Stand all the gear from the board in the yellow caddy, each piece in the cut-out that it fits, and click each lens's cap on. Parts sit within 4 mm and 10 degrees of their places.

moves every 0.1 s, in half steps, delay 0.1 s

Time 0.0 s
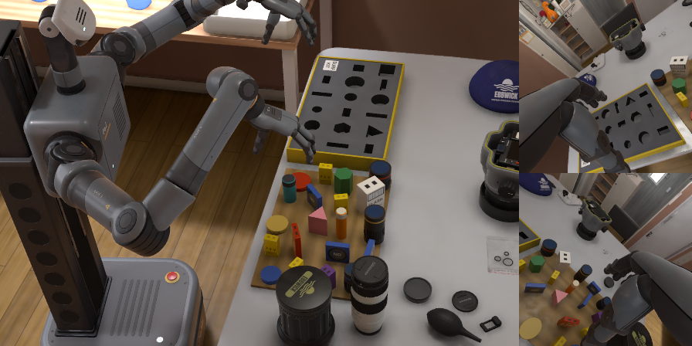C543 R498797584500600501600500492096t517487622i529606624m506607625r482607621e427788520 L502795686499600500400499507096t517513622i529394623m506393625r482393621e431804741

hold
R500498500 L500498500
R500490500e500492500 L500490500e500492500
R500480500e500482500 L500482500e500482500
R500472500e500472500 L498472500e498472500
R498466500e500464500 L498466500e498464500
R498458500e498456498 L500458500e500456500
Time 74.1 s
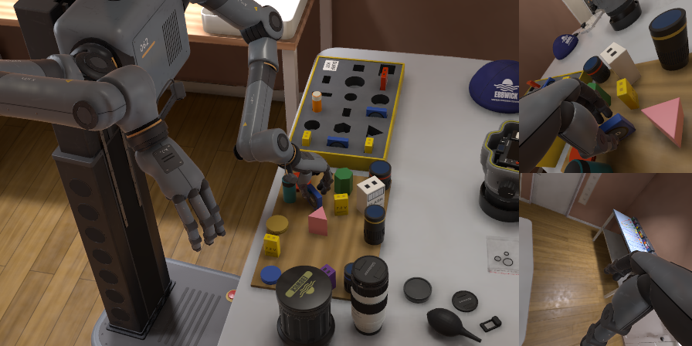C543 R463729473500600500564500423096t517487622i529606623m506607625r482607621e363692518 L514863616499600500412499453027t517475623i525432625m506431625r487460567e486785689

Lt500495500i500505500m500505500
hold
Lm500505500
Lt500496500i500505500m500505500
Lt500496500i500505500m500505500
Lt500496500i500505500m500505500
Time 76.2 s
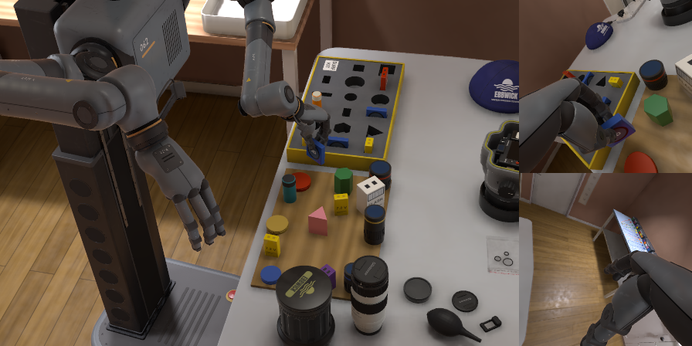C543 R463729473500600500564500423096t517487622i529606623m506607625r482607621e363692518 L517844645500600499425499434010t517467623i525441625m506441624r487459558e482770714

L509472601502476499500i499508497r500499499e476432556
L509474601502476499500
L509476601500476500500
L509476601500476500500
L511476601502476499500
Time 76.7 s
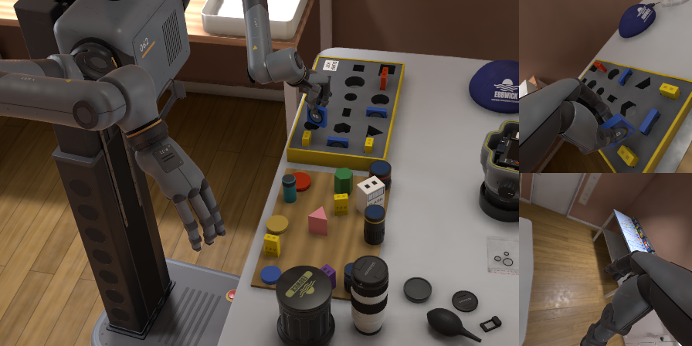C543 R463729473500600500564500423096t517487622i529606623m506607625r482607621e363692518 L519837672500600499441499419010t517467623i525441625m506441624r486458556e475751729

L511476601502476501500
L509478603502476501500
L509484603500476500500
L509492603500476500500
L509514595502478499500
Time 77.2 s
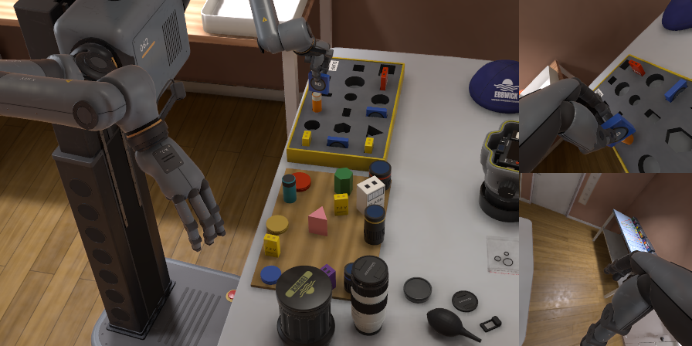C543 R463729473500600500564500423096t517487622i529606623m506607625r482607621e363692518 L522831700499600499461499408010t517467623i525441625m506441624r486458556e470728734

L510546582502482499500
L505568565500486500500e501540504
L504574546500492500500
L503564528502496499500
L500548515
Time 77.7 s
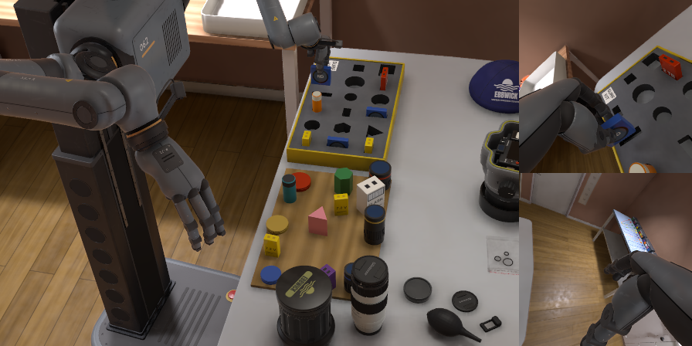C543 R463729473500600500564500423096t517487622i529606623m506607625r482607621e363692518 L524843720499600500475499403010t517467623i525441625m506441624r486458556e469730735

L499528504
hold
L499502498
hold
hold
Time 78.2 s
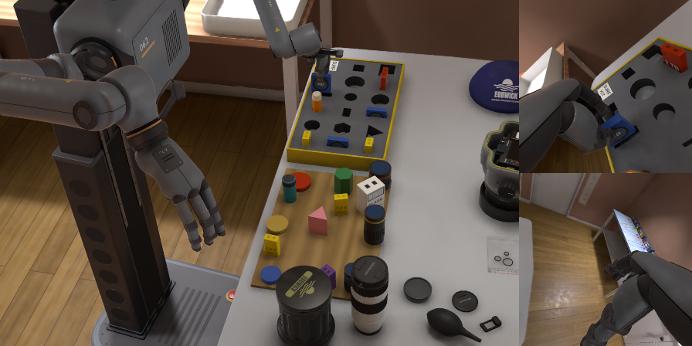C543 R462729473500600500564500423096t517487622i529606623m506607625r482607621e363692518 L524851722500600501476500403010t517467623i525441625m506441624r486458556e469737734

L502506499502502499500
L501514498506504498500
L501520498
L500522500
L500528500
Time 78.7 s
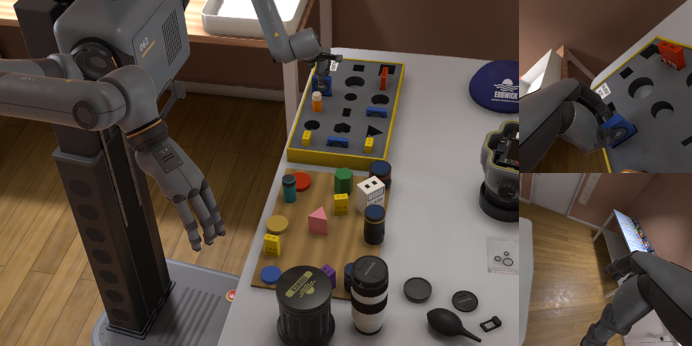C543 R462729473500600500564500423096t517487622i529606623m506607625r482607621e363692518 L524853722500600503474503403010t517467623i525441625m506441624r486458556e469741734

L500530500
L500520500
hold
hold
hold
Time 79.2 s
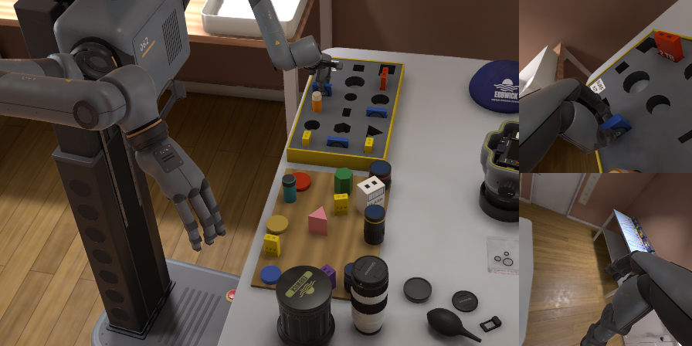C543 R463729473500600500564500423096t517487622i529606623m506607625r482607621e363692518 L524859722500600503474503403010t517467623i525441625m506441624r486458556e469746733

L498512501t501493498i500504499m500504499
L500522500t501500500i500501500m500501500
L499518498t500501500i500499500m500499500
Lt500501500i500498500m500498500
Lt500501500i500498500m500497500
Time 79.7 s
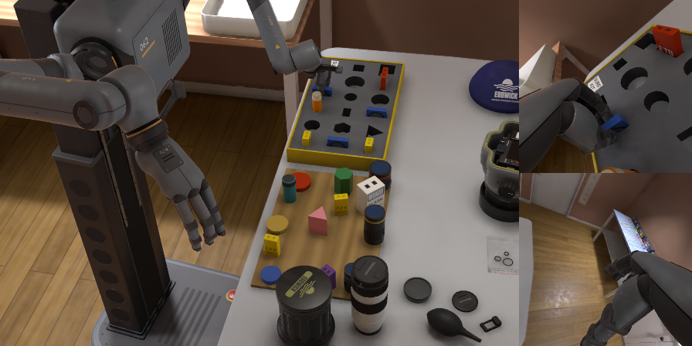C543 R463729473500600500564500423096t517487622i529606623m506607625r482607621e363692518 L524862722500600503474503403013t517469624i525440625m506440625r486458556e469749732

Lt500502500i500497500m500497500
L500496500t500508500i501491500m500491500r500501504
L500490500t500514500i501486500m500487500r500501505
L500476500t500513500i501487500m500487500r500501505
L500460500r500501506
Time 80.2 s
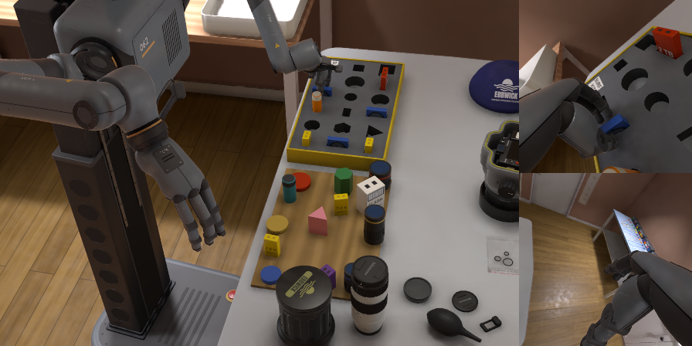C543 R463729473500600500564500423096t517487622i529606623m506607625r482607621e363692518 L524861721500600503474503403034t517478624i526428625m506428625r487459560e469748733

L498442492r500501505
L494428479498504501500
L487432452498514501500r500500502
L478448425500524500500
L475474407500530500500e504498499
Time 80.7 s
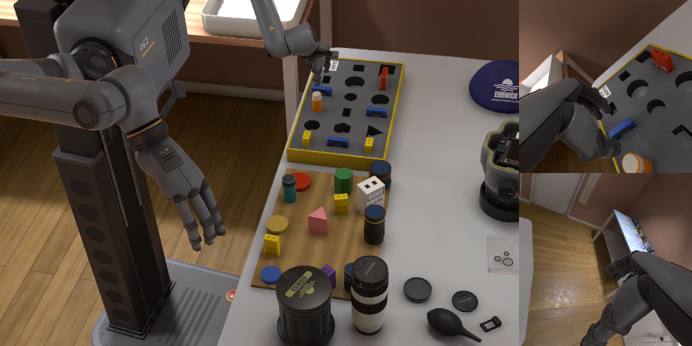C543 R463729473500600500564500423096t517487622i529606623m506607625r482607621e363692518 L522845714501600502468502405045t517484624i526423625m506423625r487460566e468735735

L473494402499534502500
L475504399499536502500
L475508399498536501500
L473510400498534501500
L471508400498534501500
